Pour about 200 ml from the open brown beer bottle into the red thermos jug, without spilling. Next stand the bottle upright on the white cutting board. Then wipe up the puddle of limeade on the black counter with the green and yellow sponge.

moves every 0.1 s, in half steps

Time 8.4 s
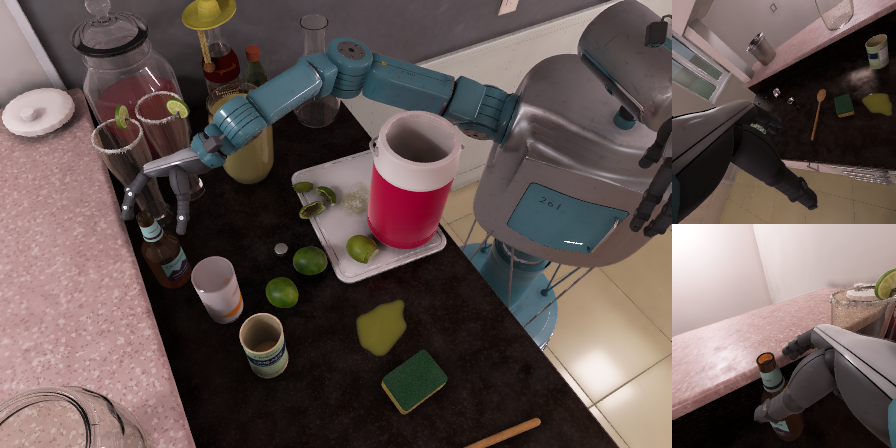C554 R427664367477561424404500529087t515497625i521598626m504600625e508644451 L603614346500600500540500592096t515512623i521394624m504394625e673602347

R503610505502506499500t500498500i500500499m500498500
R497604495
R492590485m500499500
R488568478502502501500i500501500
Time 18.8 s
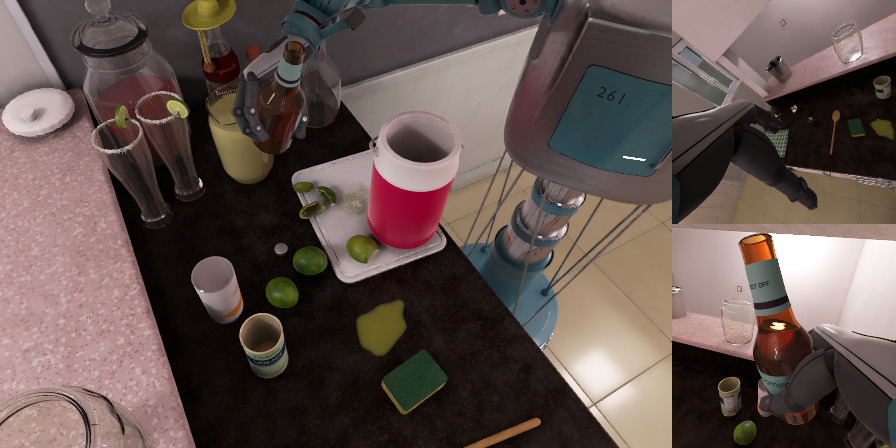C554 R481619378507577436410477463046t515509625i521567625m504573625e520617482 L603554346500600500540500592096t515512623i521394624m504394625e675545360

R568514545513474527500
R559518541513474527500 L500498500
R552520534510474528500
R547524531510474528500
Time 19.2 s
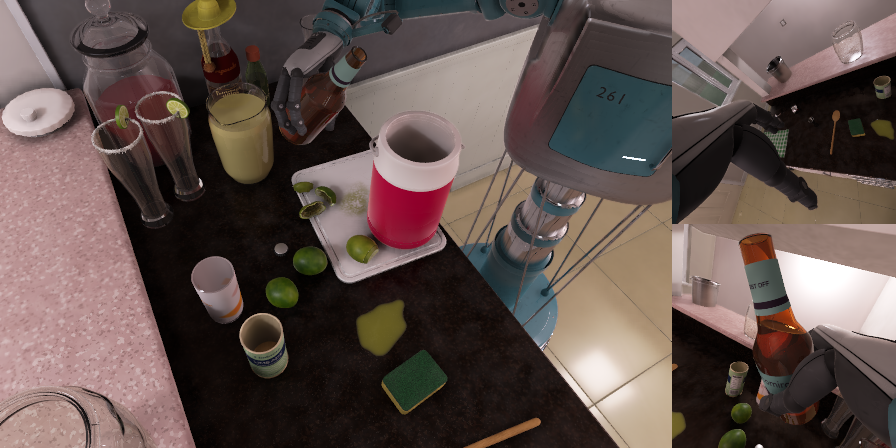C554 R493623386502582444425464445046t515509625i521567625m504573625e527630488 L603554346500600500540500592096t515512623i521394624m504394625e674545360

R542526527508474529500
R535528521506476529500
R529530515506476529500
R520532510503476530500
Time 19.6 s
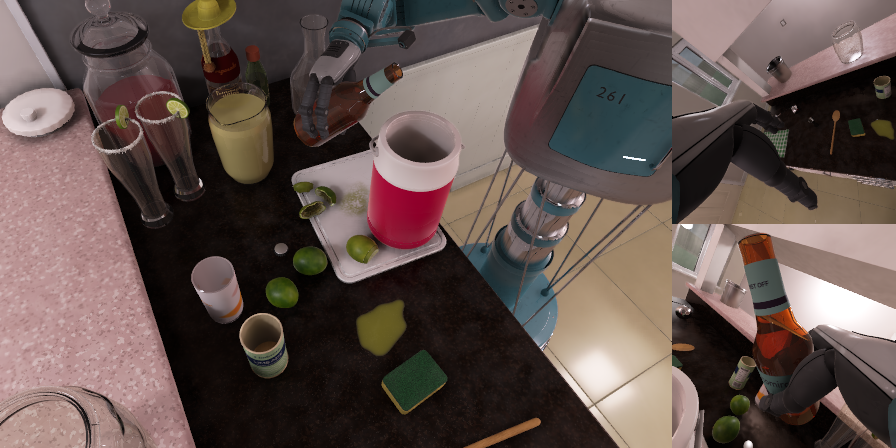C554 R500630391493584447445453432046t516509625i521567624m504573625e535638493 L603554346500600500540500592096t515512623i521394624m504394625e674545360

R515532506502476528500
R510530501501480525500e523508521
R504526499500482521500
R502522499499486516500
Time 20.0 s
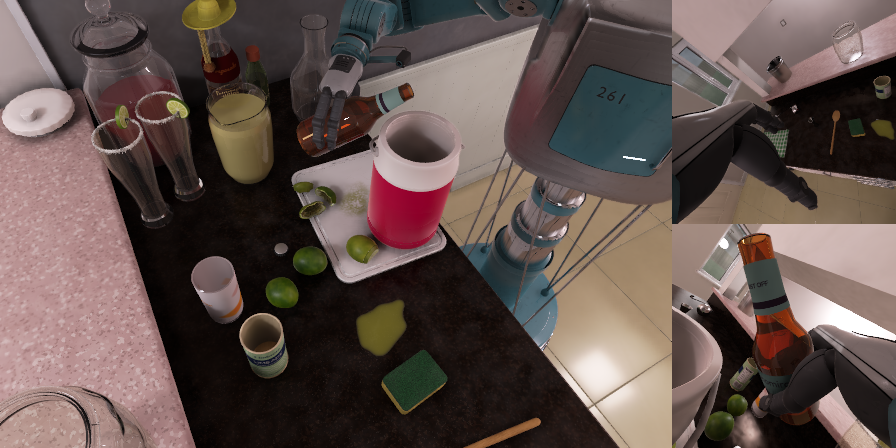C554 R502637391485582445467444424046t516509625i521567624m504573625e540640497 L603554346500600500540500592096t515512623i521394624m504394625e674545360

R501516498499490510500
R501508498501496504500
hold
hold
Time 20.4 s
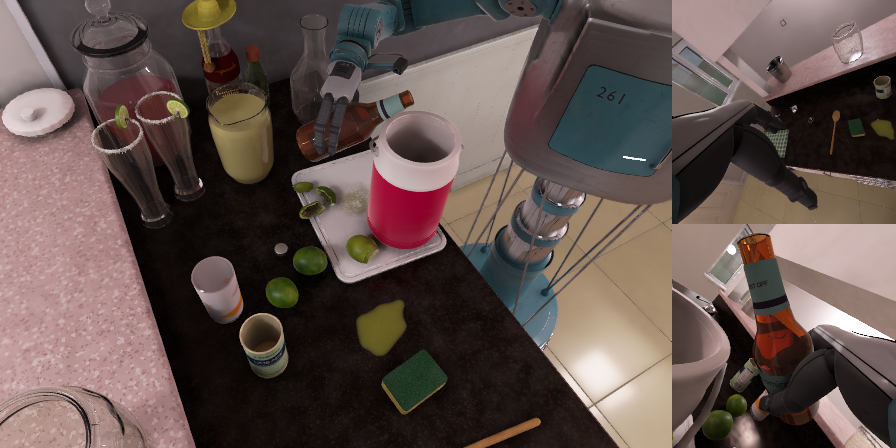C554 R502639391483582445471442423046t516509625i521567624m504573625e541641498 L603554346500600500540500592096t515512623i521394624m504394625e674545360

R502496501500500500500
hold
R500496500501500504500t500519500i499485496m501492498
R500496500500500513500
